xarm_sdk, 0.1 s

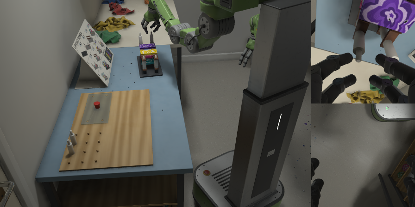R 338 -311 22, 0 0 -100, 0 100 0, 126, tips 18 -74 147, 18 74 147, -18 74 147, -18 -74 147. L 756 176 201, 42 -1 -91, 6 100 1, 33, tips 18 26 146, 18 -24 146, -18 -18 145, -18 18 145. Base. Camera -830 936 887, 73 -35 -58, -47 -88 -5
right.set_servo_cartesian([337.7, -311.3, 22.0, 179.9, -0.1, 180.0])
right.set_gripper_position(850)
right.move_thumb(18.4, -73.8, 146.7)
right.move_index(18.4, 73.6, 146.7)
right.move_middle(-18.4, 73.6, 146.7)
right.move_ring(-18.4, -73.6, 146.7)
left.set_servo_cartesian([755.7, 176.4, 201.0, 179.1, 24.7, 176.1])
left.set_gripper_position(223)
left.move_thumb(18.3, 25.6, 146.2)
left.move_index(18.4, -23.5, 146.3)
left.move_middle(-18.4, -18.0, 144.8)
left.move_ring(-18.4, 17.8, 144.7)
base.move(0.0, 0.0, 0.0)

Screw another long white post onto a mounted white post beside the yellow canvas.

right.set_servo_cartesian([337.6, -311.1, 22.1, 180.0, 0.0, 180.0])
left.set_servo_cartesian([722.0, 216.0, 207.2, 179.6, 24.1, 179.3])
left.set_gripper_position(249)
left.move_thumb(18.3, 27.1, 146.0)
left.move_index(18.4, -26.0, 146.1)
left.move_middle(-18.4, -25.6, 146.0)
left.move_ring(-18.4, 25.4, 146.0)
base.move(-0.1, -0.1, 0.0)
